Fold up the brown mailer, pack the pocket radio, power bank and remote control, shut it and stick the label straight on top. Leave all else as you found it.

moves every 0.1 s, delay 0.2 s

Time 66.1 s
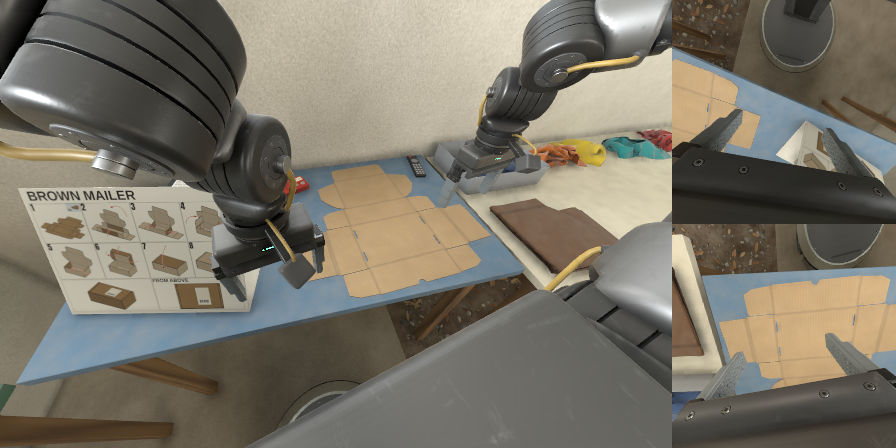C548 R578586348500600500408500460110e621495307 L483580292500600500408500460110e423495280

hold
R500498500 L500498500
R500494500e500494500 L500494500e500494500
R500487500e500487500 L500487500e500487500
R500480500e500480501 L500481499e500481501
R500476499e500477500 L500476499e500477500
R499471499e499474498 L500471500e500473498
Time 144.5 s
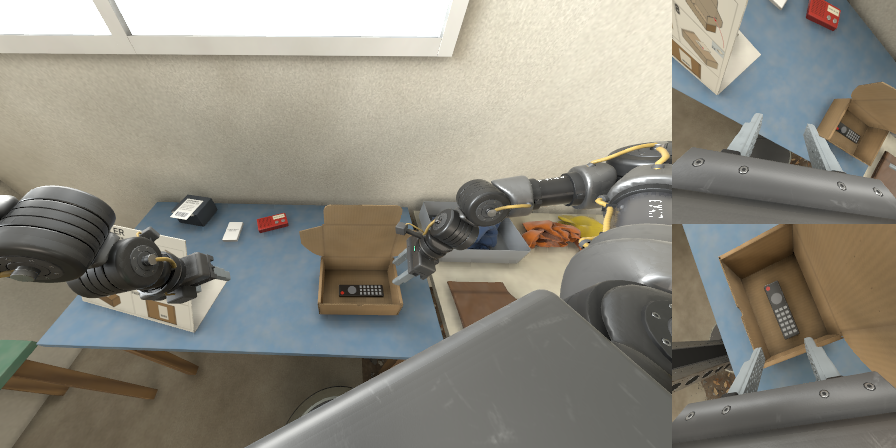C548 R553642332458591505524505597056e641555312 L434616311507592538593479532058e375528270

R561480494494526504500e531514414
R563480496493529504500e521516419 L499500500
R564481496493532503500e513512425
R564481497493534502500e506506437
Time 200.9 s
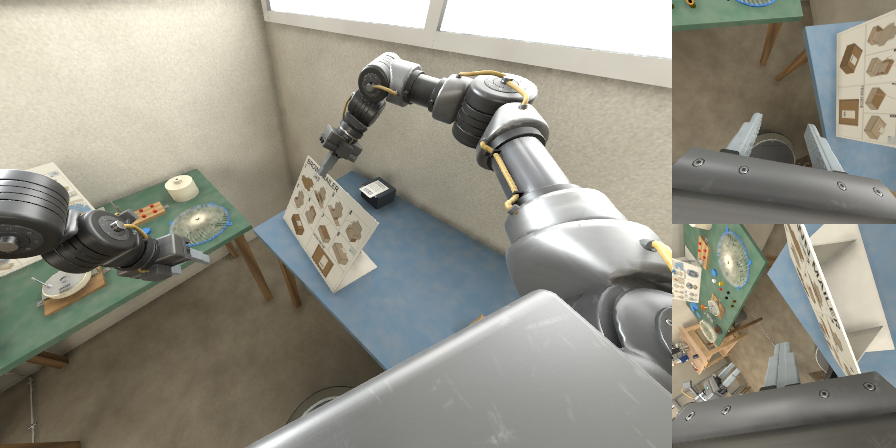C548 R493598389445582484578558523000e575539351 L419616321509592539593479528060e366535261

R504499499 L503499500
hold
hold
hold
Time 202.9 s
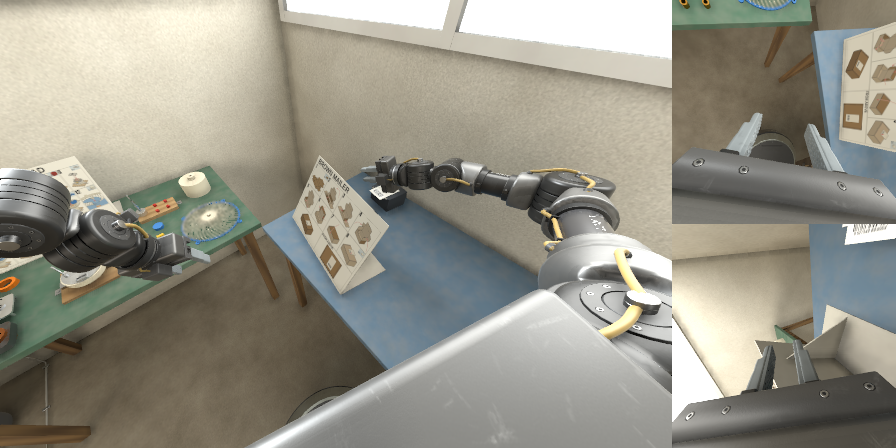C548 R530620419436540566528592471029e619574333 L419615321509592539593479528060e365535260

R533554512504539514500
R533556509504539514500
R532559507505540513500
R529556504505538512500e438556492
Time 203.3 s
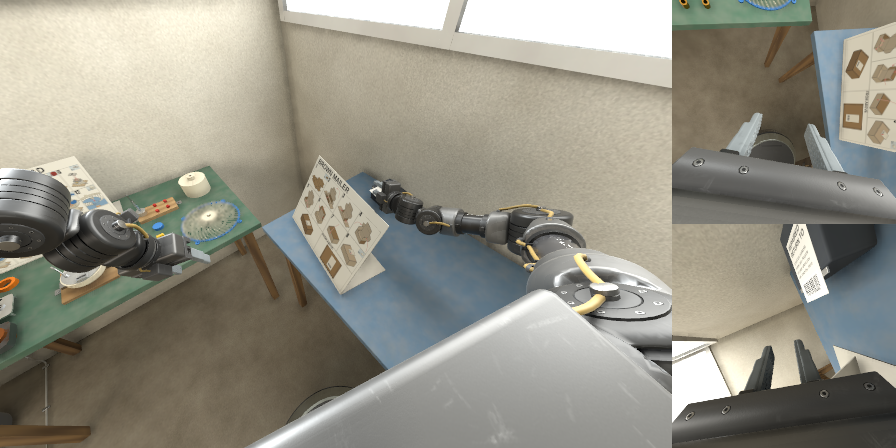C548 R546643426477526594490595471029e610598327 L419615321509592539593479528060e366535260

R518538501503525508500
R508515500502511503500
hold
R500500498500501500500
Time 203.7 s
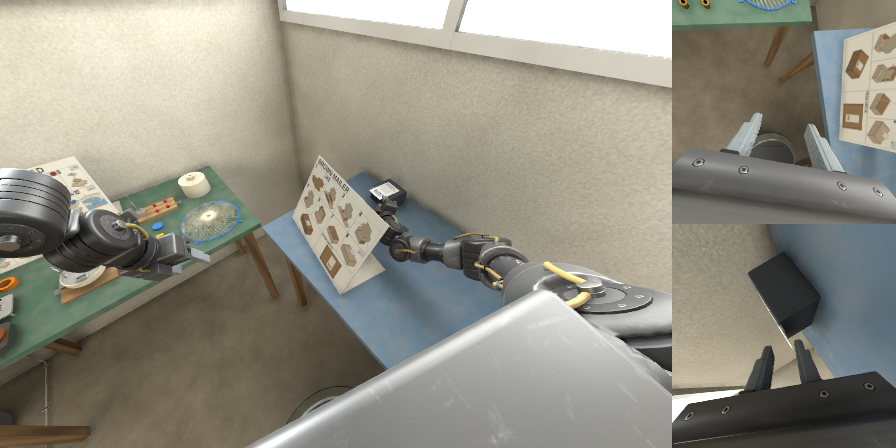C548 R554658427507521597471594482029e595613325 L419616321509592539593479528060e366535259

R500500499
hold
hold
hold
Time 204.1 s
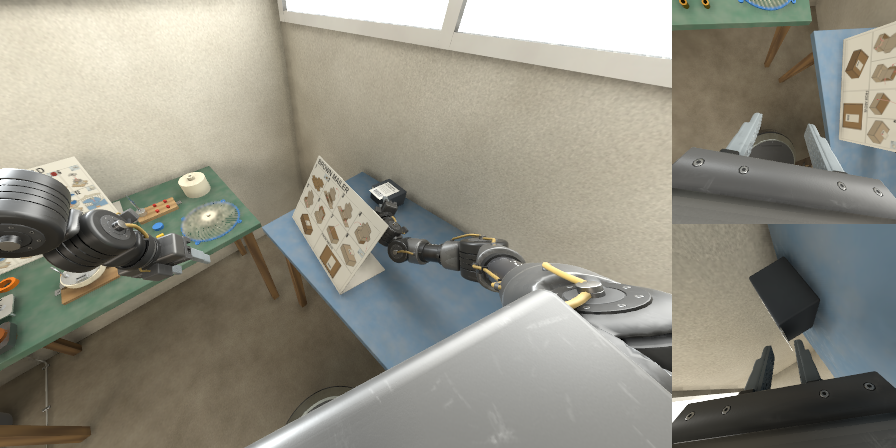C548 R554658427508521597471594482029e593614325 L419615321509592539593479528060e365535260

R500500501
hold
hold
hold
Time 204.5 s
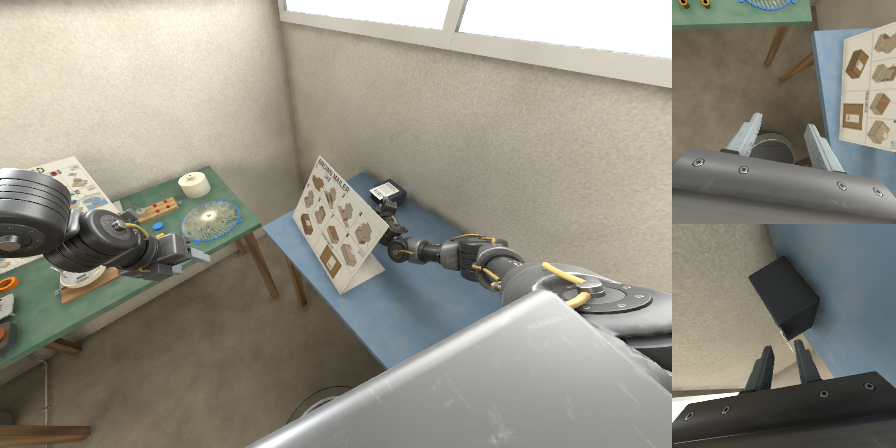C548 R554658428508521597471594482029e593614325 L419615321509592539593479528060e365535260

R497500509
R494501519
R491501526
R491502526
R491502525
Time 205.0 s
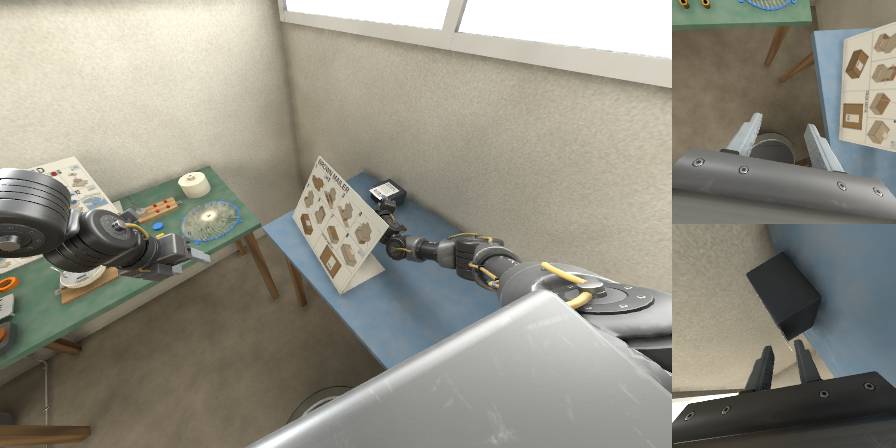C548 R552659432508521597471594482029e587614327 L419615321509592539593479528060e365535260

R492501524
R495500515
hold
hold
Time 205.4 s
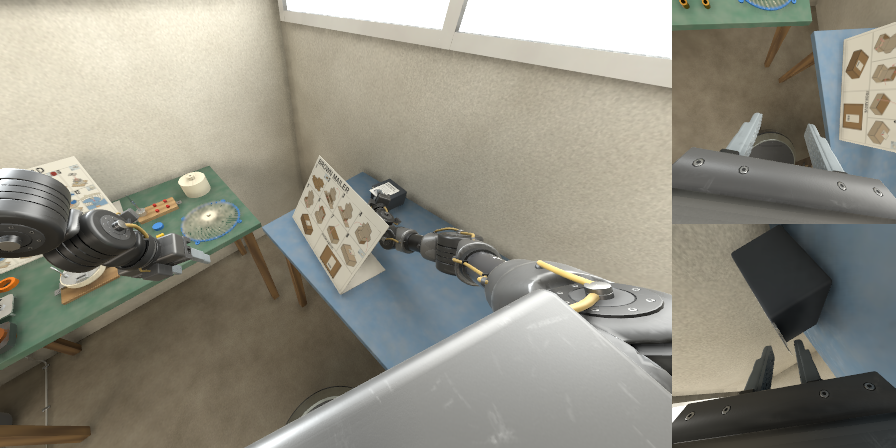C548 R549659442508521597471594482029e577613330 L419615321509592539593479528060e366535260

R500499500500500500471
R500500500
hold
hold
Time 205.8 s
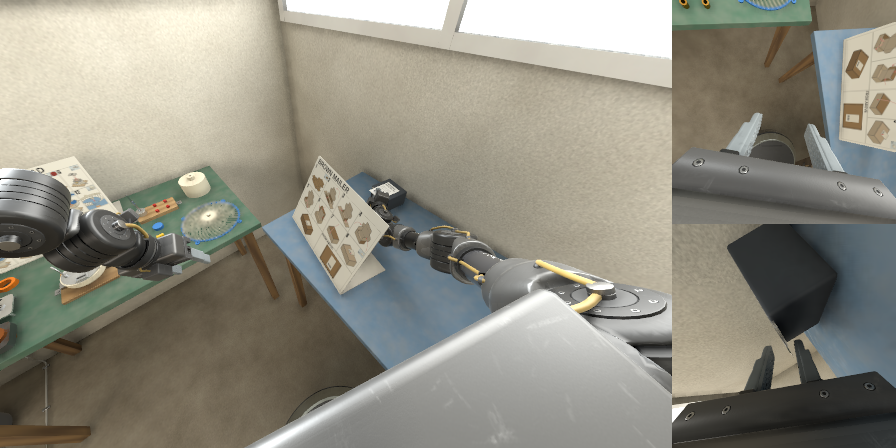C548 R549659443508521597471594482029e576613330 L419615321509592539593479528060e365535260

hold
hold
hold
hold
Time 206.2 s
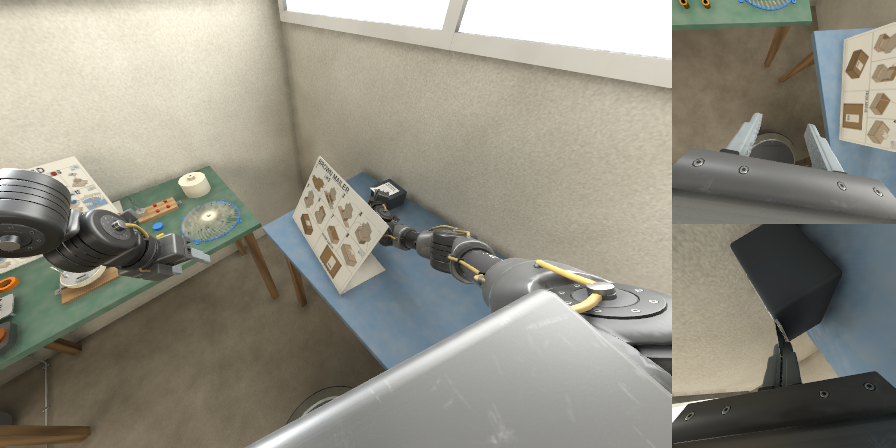C548 R549659443509520598471594483000e577613331 L419615322509592539593479528060e366535260

R499497500
R499490500
R500482500
R500478499
